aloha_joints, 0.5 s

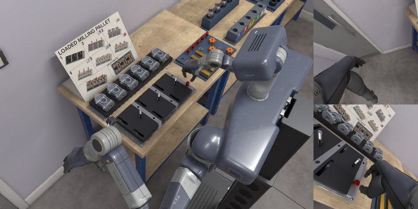R joints 97 49 -99 126 31 -76 33, 394 -291 70, -1 0 -100, 99 -12 0, 16, tips 15 26 124, 15 68 126, 6 45 64, -10 43 57, -22 41 51. L joints 87 87 -60 107 72 -97 31, 403 439 271, -13 7 -99, -93 -35 10, 96, tips 15 12 123, 21 -106 124, 4 -106 125, -13 -107 122, -28 -104 102. Torso joints 615. Base. Camera -4 662 1215, 31 -50 -81, -83 -56 3
[1.515, 1.512, -1.051, 1.862, 1.249, -1.699, 0.535, 1.00, 0.015, 0.012, 0.123, 0.021, -0.106, 0.124, 0.004, -0.106, 0.125, -0.013, -0.107, 0.122, -0.028, -0.104, 0.102, 1.688, 0.850, -1.722, 2.205, 0.544, -1.333, 0.573, 0.16, 0.015, 0.026, 0.124, 0.015, 0.068, 0.126, 0.006, 0.045, 0.064, -0.010, 0.043, 0.057, -0.022, 0.041, 0.051, 0.615, 0.000, 0.000, 0.000]

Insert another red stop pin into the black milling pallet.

[1.516, 1.512, -1.051, 1.863, 1.250, -1.699, 0.535, 1.00, 0.015, 0.012, 0.123, 0.021, -0.106, 0.124, 0.004, -0.106, 0.125, -0.013, -0.107, 0.122, -0.028, -0.104, 0.102, 1.538, 0.925, -1.415, 1.925, 0.658, -1.341, 0.525, 0.26, 0.015, 0.019, 0.124, 0.014, 0.074, 0.125, 0.006, 0.044, 0.072, -0.010, 0.041, 0.064, -0.021, 0.039, 0.058, 0.616, 0.000, 0.000, 0.000]
